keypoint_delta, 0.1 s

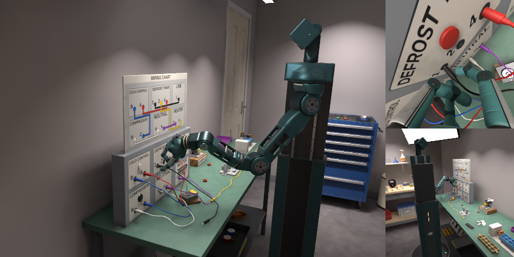R -125 460 1299, -58 79 21, 74 62 -26, 33, tips 0 29 106, 19 11 152, -19 11 152. Base. Camera 1504, 1 21 98, 100 -3 0

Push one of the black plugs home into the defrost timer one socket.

R509500497503502499497497501t500500500i500500500m500500500 B500500500
